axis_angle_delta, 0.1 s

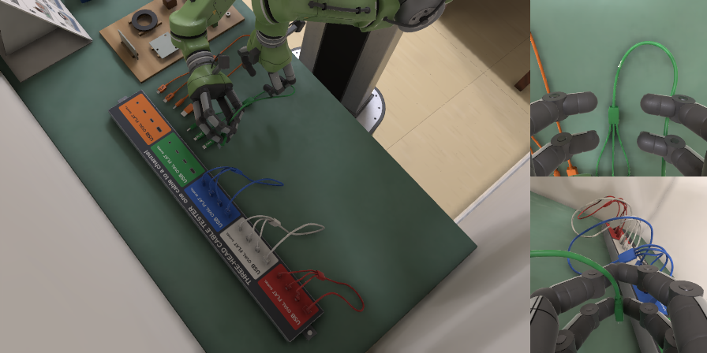R 521 20 81, 52 84 -14, 79 -41 46, 0, tips 18 -5 143, 18 4 143, -18 8 146, -18 -8 147. L 357 -2 72, 1 -1 -100, 21 98 -1, 33, tips 18 24 131, 18 -24 131, -18 -24 131, -18 24 130. Base. Camera 856 308 980, -32 -17 -93, -61 79 6

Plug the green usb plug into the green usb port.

right position: 0.0 -0.7 0.0; rotation: -0.17 0.94 0.28 1.2; gripper: 0.0; thumb: 0.0 3.6 -3.0; index: 0.0 -4.8 -5.0; middle: 0.0 -5.4 -5.8; ring: 0.0 5.5 -5.9
left position: -0.1 -0.5 -1.0; rotation: 0.76 0.42 -0.50 0.4; gripper: 3.3; thumb: 0.0 0.0 0.0; index: 0.0 0.0 0.0; middle: 0.0 0.0 0.0; ring: 0.0 0.0 0.0
base: 0.0 0.0 0.0
